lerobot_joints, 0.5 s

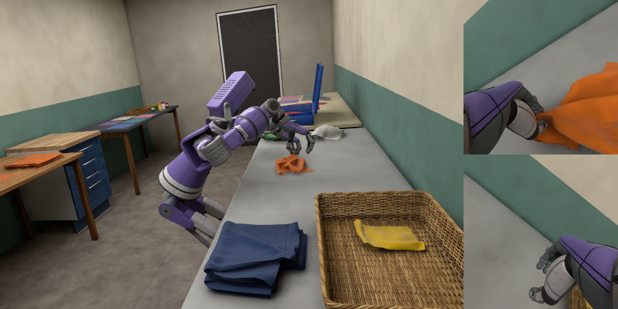R joints 150 68 -84 115 -98 82 -137, 529 -257 202, 5 0 -100, 99 9 5, 35, tips 15 22 124, 21 72 125, 4 72 125, -13 73 121. L joints 129 71 -92 139 51 -82 83, 476 227 35, 5 -1 -100, -98 -21 -5, 0, tips 17 -44 122, 21 -58 125, 4 -57 124, -12 -54 121. Torso joints 255. Base. Camera 561 -1602 608, -23 93 -28, 97 20 -12
{"right_j1.pos": 149.5, "right_j2.pos": 68.0, "right_j3.pos": -84.0, "right_j4.pos": 115.0, "right_j5.pos": -98.0, "right_j6.pos": 81.6, "right_j7.pos": -137.2, "right_grip.pos": 37, "right_thumb_x.pos": 15.1, "right_thumb_y.pos": 21.8, "right_thumb_z.pos": 124.2, "right_index_x.pos": 21.0, "right_index_y.pos": 71.8, "right_index_z.pos": 125.4, "right_middle_x.pos": 4.1, "right_middle_y.pos": 71.9, "right_middle_z.pos": 125.3, "right_ring_x.pos": -12.9, "right_ring_y.pos": 72.5, "right_ring_z.pos": 121.3, "left_j1.pos": 128.9, "left_j2.pos": 70.8, "left_j3.pos": -92.1, "left_j4.pos": 138.9, "left_j5.pos": 50.9, "left_j6.pos": -82.5, "left_j7.pos": 83.3, "left_grip.pos": 0, "left_thumb_x.pos": 16.7, "left_thumb_y.pos": -44.5, "left_thumb_z.pos": 121.7, "left_index_x.pos": 21.0, "left_index_y.pos": -58.2, "left_index_z.pos": 124.6, "left_middle_x.pos": 3.9, "left_middle_y.pos": -57.0, "left_middle_z.pos": 124.5, "left_ring_x.pos": -12.0, "left_ring_y.pos": -54.3, "left_ring_z.pos": 121.1, "t1.pos": 254.8, "forward.pos": 0.0, "left.pos": 0.0, "turn_left.pos": 0.0}

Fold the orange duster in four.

{"right_j1.pos": 149.5, "right_j2.pos": 68.0, "right_j3.pos": -84.0, "right_j4.pos": 115.0, "right_j5.pos": -98.0, "right_j6.pos": 81.6, "right_j7.pos": -137.2, "right_grip.pos": 36, "right_thumb_x.pos": 15.5, "right_thumb_y.pos": 21.8, "right_thumb_z.pos": 124.2, "right_index_x.pos": 21.0, "right_index_y.pos": 71.3, "right_index_z.pos": 125.4, "right_middle_x.pos": 4.1, "right_middle_y.pos": 71.8, "right_middle_z.pos": 125.2, "right_ring_x.pos": -12.9, "right_ring_y.pos": 72.2, "right_ring_z.pos": 121.3, "left_j1.pos": 128.7, "left_j2.pos": 70.9, "left_j3.pos": -92.2, "left_j4.pos": 138.8, "left_j5.pos": 50.7, "left_j6.pos": -82.3, "left_j7.pos": 83.2, "left_grip.pos": 1, "left_thumb_x.pos": 15.7, "left_thumb_y.pos": -45.4, "left_thumb_z.pos": 121.4, "left_index_x.pos": 20.7, "left_index_y.pos": -53.8, "left_index_z.pos": 123.2, "left_middle_x.pos": 3.8, "left_middle_y.pos": -56.5, "left_middle_z.pos": 124.0, "left_ring_x.pos": -12.5, "left_ring_y.pos": -55.8, "left_ring_z.pos": 121.6, "t1.pos": 254.8, "forward.pos": 0.0, "left.pos": 0.0, "turn_left.pos": 0.0}
